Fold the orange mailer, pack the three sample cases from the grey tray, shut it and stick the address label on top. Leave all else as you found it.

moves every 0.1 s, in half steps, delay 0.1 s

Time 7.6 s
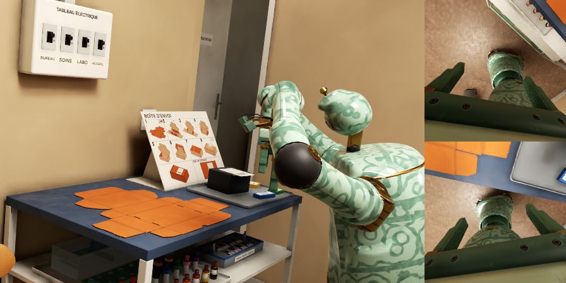C507 R548568636500600500518500598110e570527703 L546564560501600500516500599110e546539494

hold
B501502499
B503505495
B506511489
R500500500 L500500500 B510517484
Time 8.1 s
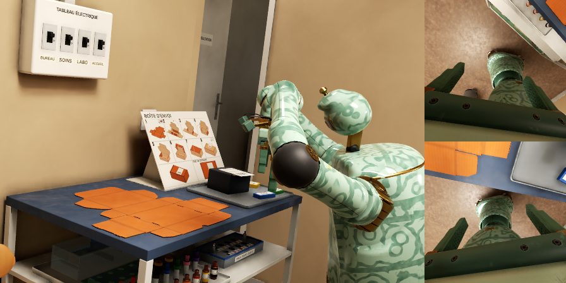C507 R548568636500600500519500598110e570527703 L545564560501600500517500599110e545539493

B513522479
B516526475
B519531470
B521534467
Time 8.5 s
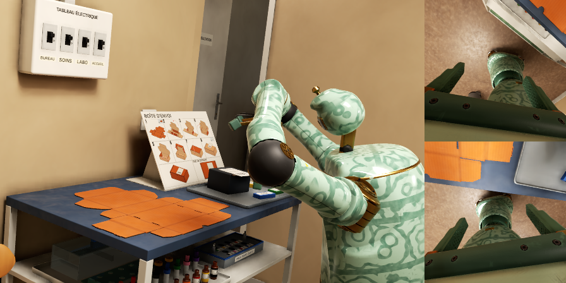C507 R543568633500600500525500597110e570527700 L536564558501600500523500597110e532539492

B523537464
B525540462
B526541460
B526541460
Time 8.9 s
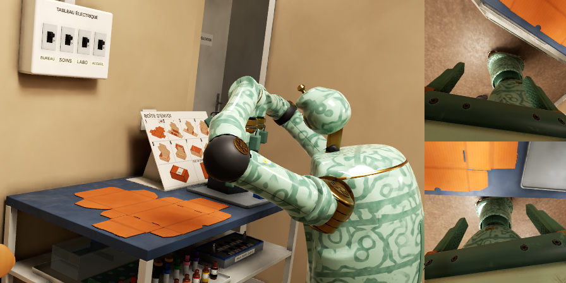C507 R535568630500600500535500594110e568527694 L520564556501600500534500594110e510539490

B525541460
B525541461
B524539463
B522536465
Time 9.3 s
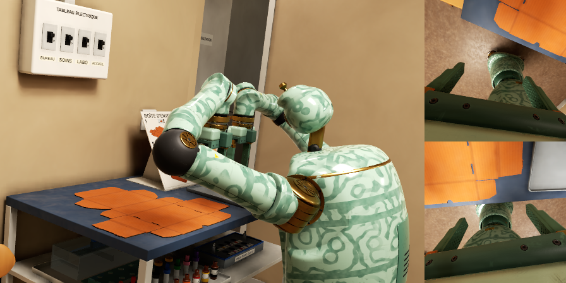C507 R526568628500600500546500589110e566527687 L502564556501600500544500590110e485539492

B520533469
B517528473
R502498499 L502498499 B515524477
B512519481
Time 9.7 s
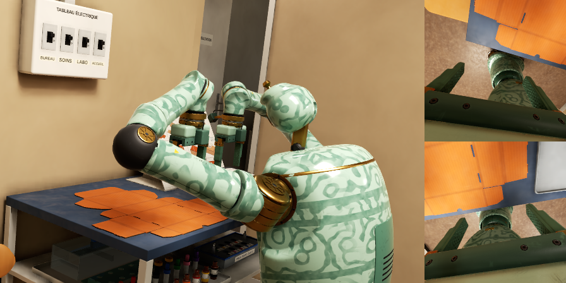C507 R519568626500600500553500585110e564527682 L489564557501600500552499586110e466539495

B508514487
B504508492
hold
hold
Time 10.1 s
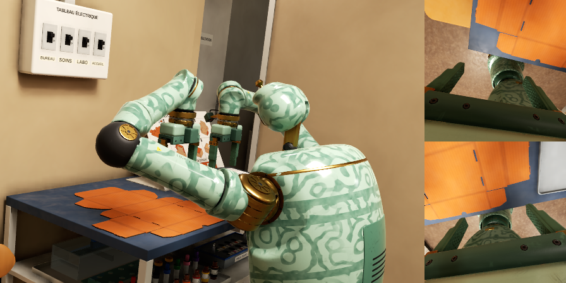C507 R516568626500600500556500583110e563527679 L484564558501600500555499584110e457539497

hold
hold
hold
hold
R500500500e500498500 L500500500e501498497
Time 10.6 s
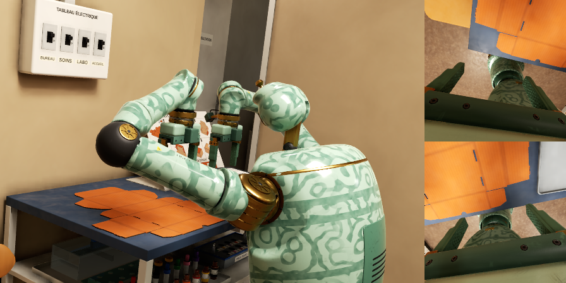C507 R516568626500600500556500583110e563527679 L484564558501600500555500584110e457539497

Re503494501 Le502496496
R502502499e503490501 L502500499e503492493
Re503490501 Le503490493
Re504486499 Le504488492
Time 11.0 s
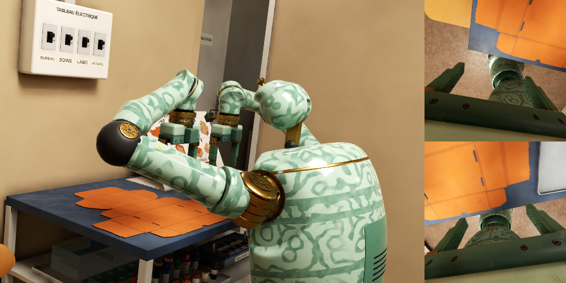C507 R516569626500600500556500583110e563526679 L484565558501600500555500584110e457538496

Re504486499 L500502500e506486491
Re504482499 Le506484491
R502500499e506480498 L502500499e506480488
Re506480498 Le506482488
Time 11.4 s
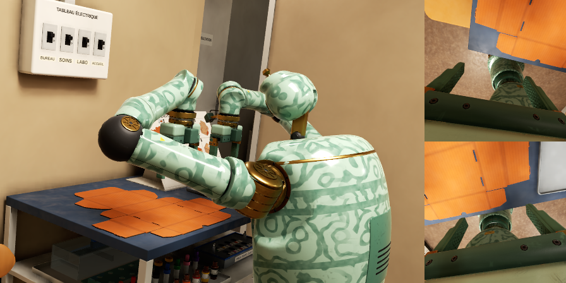C507 R516569626500600500556500583110e564522679 L484565558501600500555500584110e458535495

Re506482498 L502500499e505482489
R500500500e504482499 Le506484491
Re506480498 Le508480490
R503498498e505480497 Le510480490
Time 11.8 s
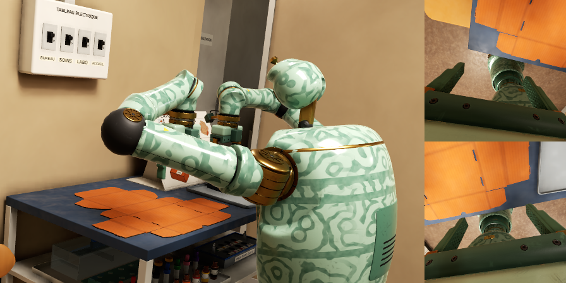C507 R516569626500600500556500583110e565518678 L484565558501600500555500584110e460531493

Re505480497 L502498499e509480489
Re505476497 Le509476489
Re505476497 Le509474489
Re505478497 Le510476490
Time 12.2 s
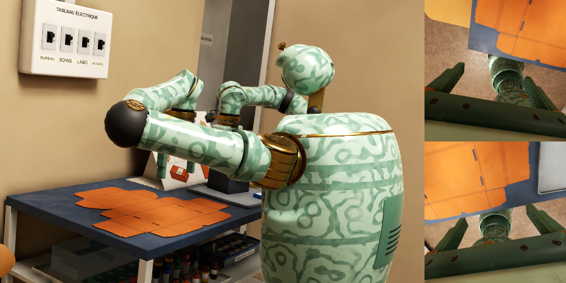C507 R516569626500600500556500583110e566514678 L484565558501600500555500584110e461527491

R502498499e505480497 L502498499e509478492
Re503482498 Le507482493
L502498499
Re502490499 Le504490495
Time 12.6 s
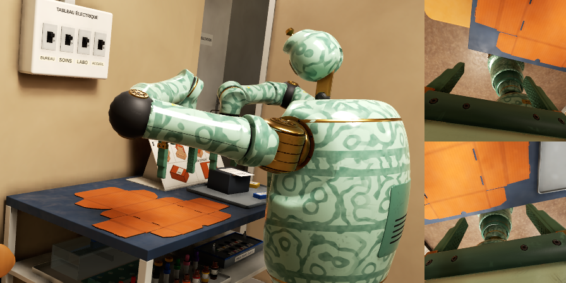C507 R516568626500600500556500583110e567509677 L484565558501600500555500584110e463522489

R500498500 L500496500
hold
hold
L500498500
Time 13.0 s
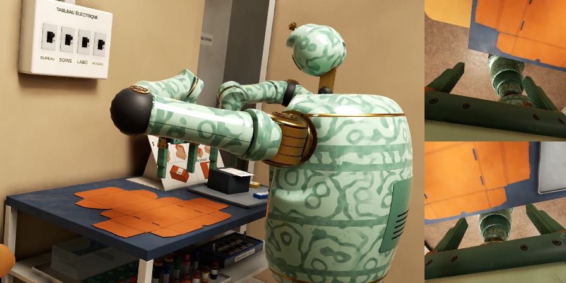C507 R516569626500600500556500583110e567508676 L484564558501600500555500584110e464521489

hold
hold
hold
L503498501
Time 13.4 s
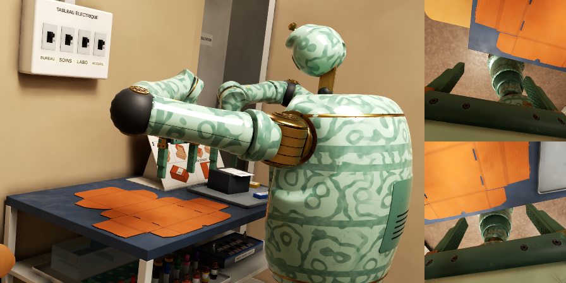C507 R516568626500600500556500583110e567508676 L484564558501600500555500584110e464521488

L505500504502500499500
L507502507504498495500e501500497
L511504512506496491500e501502497
L515506519509496489500e500504500
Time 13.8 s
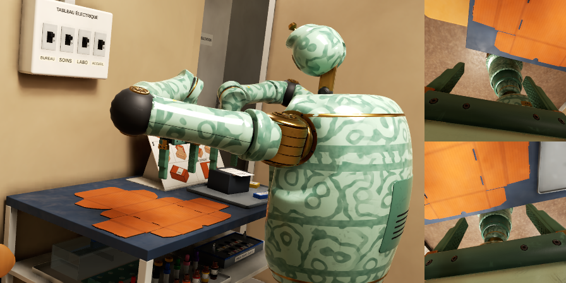C507 R516568626500600500556500583110e567508676 L485565559503600502554497584110e464521489

L520506525510494486500e498506504
L523506530512492482500e498508501
L530506536514490478500e498510501
L536504541518486473500e499512498
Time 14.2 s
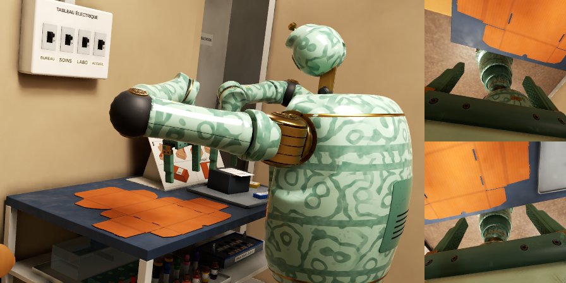C507 R516568626500600500556500583110e567508676 L489566565514599510549485586110e463522489

L539502546520484469500e499514503
L541496552519480465500e498514501
L544490557520476459500e498518501
L546482563521470454500e498522501
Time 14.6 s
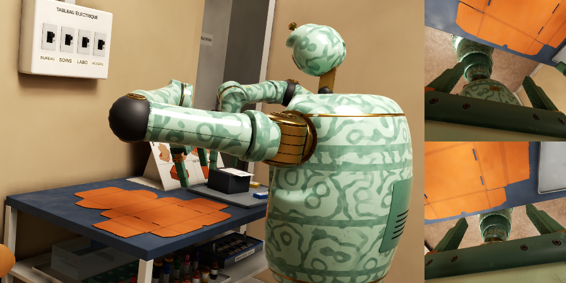C507 R516568626500600500556500583110e567508676 L497566575533591525532465588110e463524490

L544476567521464449500e499520498
L537466571520460445500e499520503
L529456573518456439500e500524500
L516448576518452431500e501526502
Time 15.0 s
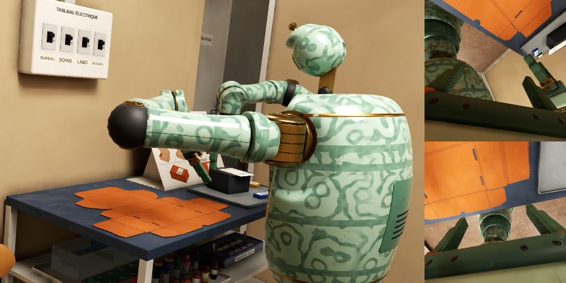C507 R516568626500600500556500583110e567508676 L505561589553570548492448585110e463528491

L499444579515446426500e502526499
L478442581512442423500e501528502
L456444577510438420500e502528499
L431450572508436414500e502528499
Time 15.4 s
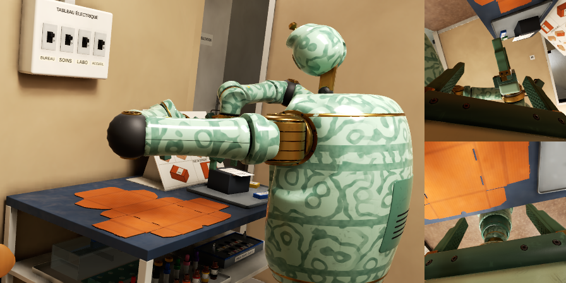C507 R516568626500600500556500583110e567508676 L503550605557534575437460566110e463533492

L408462564506432411500
L385478555502428408500
L369492542502428404500
L354508531498426392500
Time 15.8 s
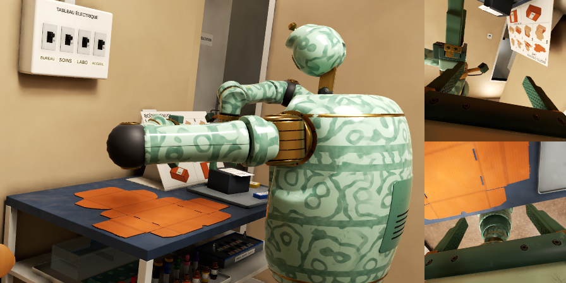C507 R516568626500600500556500583110e567508676 L483543618526504597404513525110e463538492

L354520518496428379500
L365528509497434373500e496494515
L381536500501438375500e495490521
L396544490503438378500e494486523
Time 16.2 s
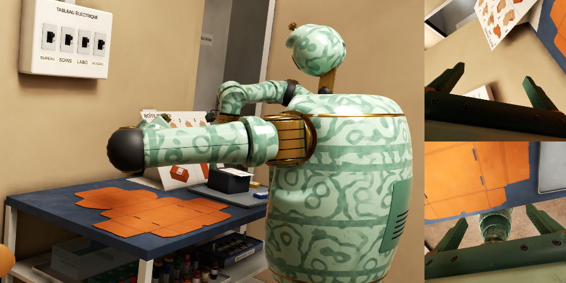C507 R516568626500600500556500583110e567508676 L454548621480505598446583485110e463540494

L409556481506436382500e494486523
L422564471506434389500e494484523
L438568463504432397500e494482523
L453570457503430403500e495482521
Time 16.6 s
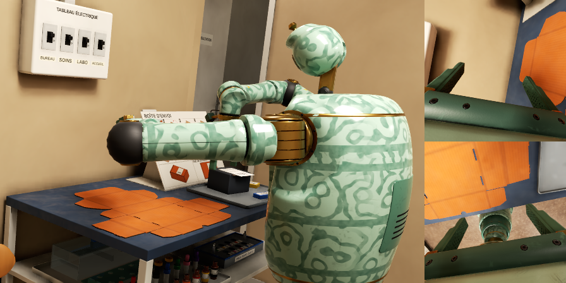C507 R516568626500600500556500583110e567508676 L436560617452530582533593485110e462538498

L466568451502430411500e496482522
L478562447501428421500e496484522
L488552445498428431500e497488524
L498544445496430437500e497488524
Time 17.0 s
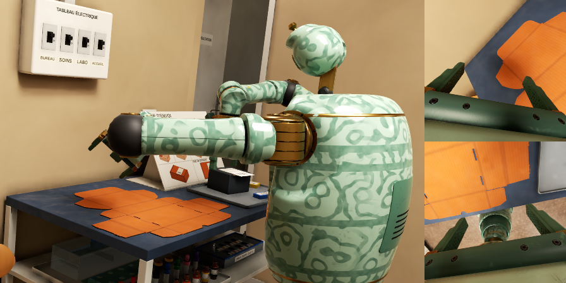C507 R516568626500600500556500583110e567508676 L430574607445561557581557517110e461535502

L507534447494434446500
L512526448491438455500
L516518453490444461500e499490523
L522512458489450466500e499494520
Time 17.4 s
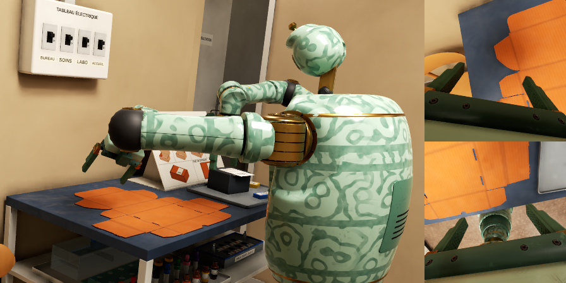C507 R516568626500600500556500583110e567508676 L431580596452582529580528554110e460532506

L524508461489454471500e499494520
L523502467488460476500e500492517
L521500471489466481500e500494517
L520498476490472482500e500494514
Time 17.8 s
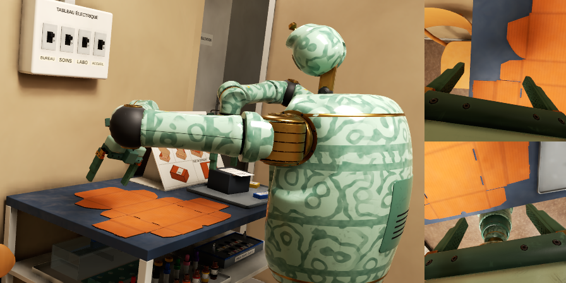C507 R516568626500600500556500583110e567508676 L436582588463592510564518575110e460531510

L516496481493478486500e500494510
L514494485493482490500e500496510
L511496488494486495500
L507496493497492495500
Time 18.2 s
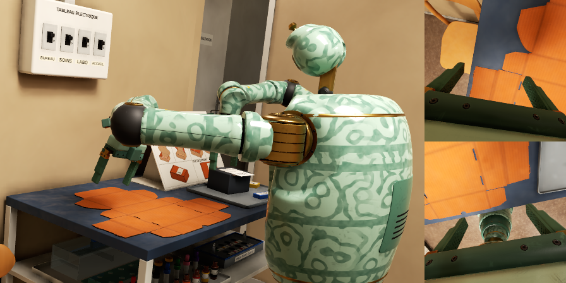C507 R516568626500600500556500583110e567508676 L439581585470596500553517583110e460530512

hold
L502500499
hold
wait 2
R471508535509500503467 L502500499500500500467
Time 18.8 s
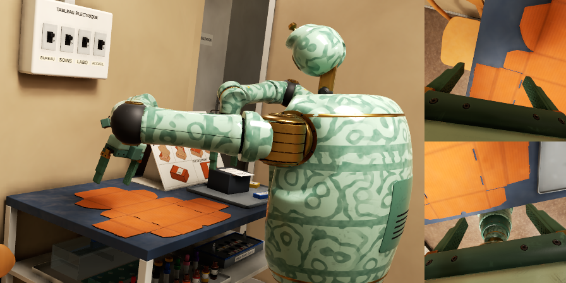C507 R516568626500600500556500583110e567508676 L439581584472596498552517584110e460530512

R439520569519500506460 L502500499498500501460
R417532594525500507460 L500504500498500501460
R411540603526500509460 L500508500500500500460
R416548597526500509460 L502512499500498500460
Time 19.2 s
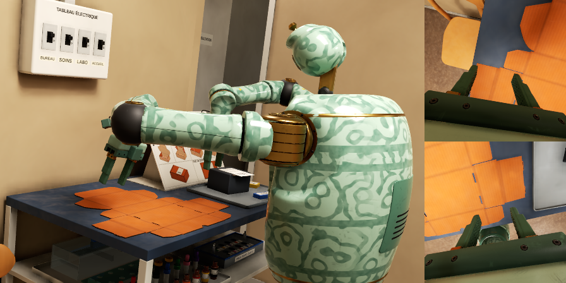C507 R505572638497599511557493582049e564508675 L439582584472596498552518584065e460530513

R430552582523502508470 L502514499500500500465
R452558560516500506500 L502520499500500500500
R469560543509500506500 L499526498
R484566526 L497544499
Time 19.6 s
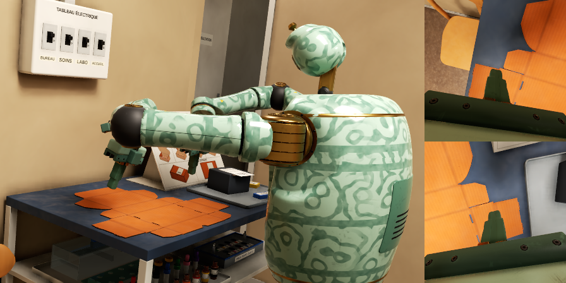C507 R491583655493597525558484580000e558513671 L439585584472596497552517584000e460531512

R493570517 L493558500
R496568508 L490566500
R499558503 L489560498
R502532499 L494536499
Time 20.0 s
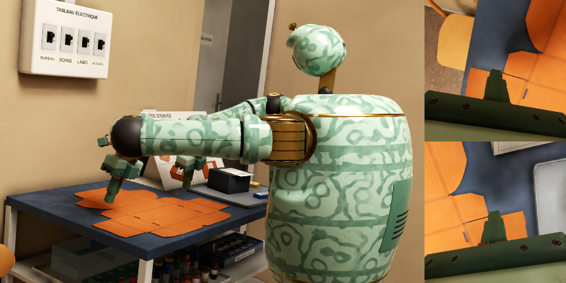C507 R488597660491596526558483580000e556521671 L438596584472596497551517584000e460538513

hold
R502500499500500500500 L502498499
hold
hold
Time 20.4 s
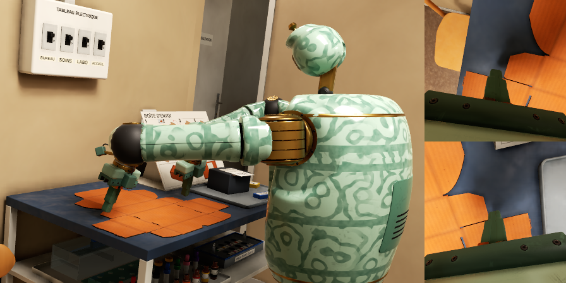C507 R488601660491596527558483580000e555524671 L437601584472596497551517584000e461541513

R500500500 L500502500
R502508503 L500514500
R505520507 L498528501
R505522507 L498530501
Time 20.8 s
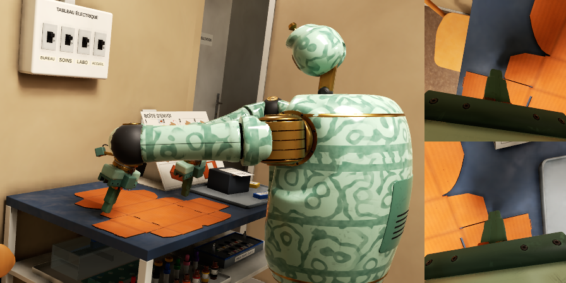C507 R488602660491596526558483580000e555524671 L437602584472596498551517584000e461541513

R502518503 L500522500
R500510500 L502512499
R500510500 L499508498
hold
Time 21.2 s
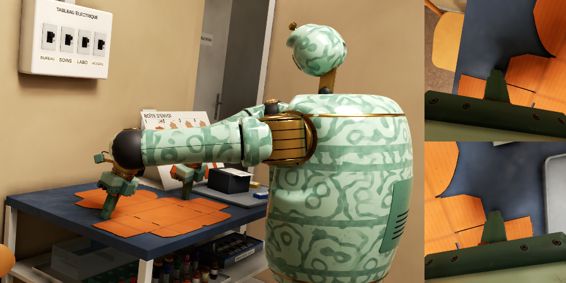C507 R488605661491596527558483580000e555526671 L437607584471596498551517584000e461544514

hold
R503506493 L506506498
R501502484501500497500 L511502495499500498500
R498502470 L509502482
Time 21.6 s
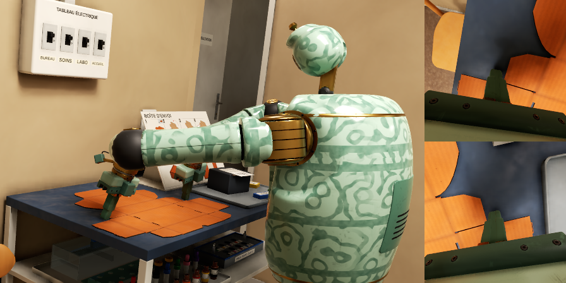C507 R488605661491596527559483579000e555526671 L437607584471596498551517584000e461544514

R493502454 L499502464
R486502444 L485502447
R482502442 L479502442
R481502445 L480502443
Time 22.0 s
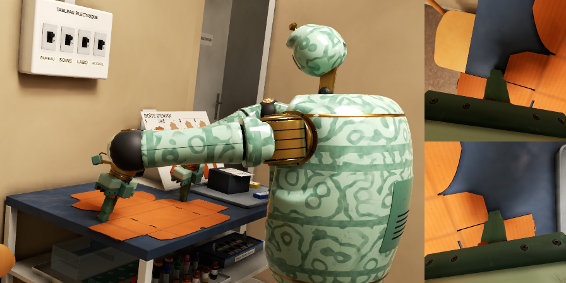C507 R487605652492596527558482579000e551526668 L436607577472596498552517584000e461544508

R482502447 L482502447
R481502445 L484502448
R481502445 L484502448
R482502447 L484502448
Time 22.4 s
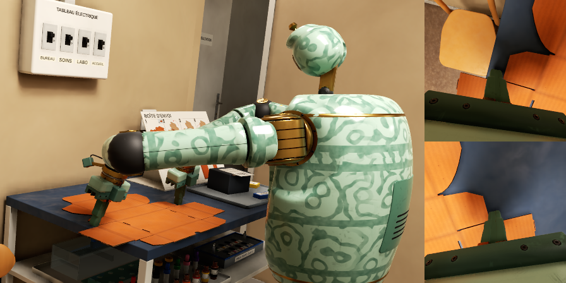C507 R483605642492596527558482579000e545527662 L432607566472596498552517584000e462543498

R482502447 L484502448
R484502445498498501500 L484504448
R486502444 L486502451
R488500445 L490500451
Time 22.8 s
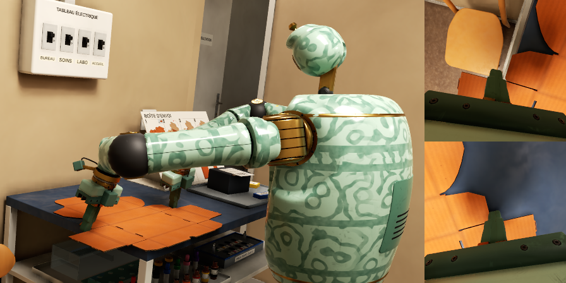C507 R480605631492596527558482580000e540527655 L429607556472596497551517584000e464542489

R493500444 L494498453
R502500457 L505500465
R510500476 L514500481
R509500489 L514498495
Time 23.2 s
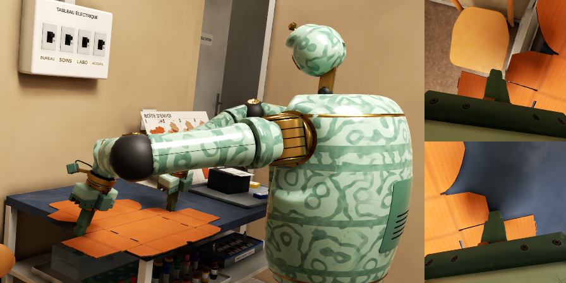C507 R479605622492596527558482580000e537527649 L428607547472596497551517584000e467542481

hold
hold
hold
R500482493498500501500 L488498504514506478500
R496466476493504505500 L472494502531510457500
